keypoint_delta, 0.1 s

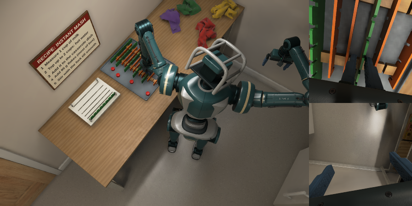R 672 1218 769, 0 100 0, -96 0 27, 110. L -95 1540 927, 0 100 -1, 80 0 -60, 17. Base. Camera 2379, -3 91 40, 100 3 0

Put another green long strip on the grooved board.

R500500500 L501499499498500502498500502 B500500500
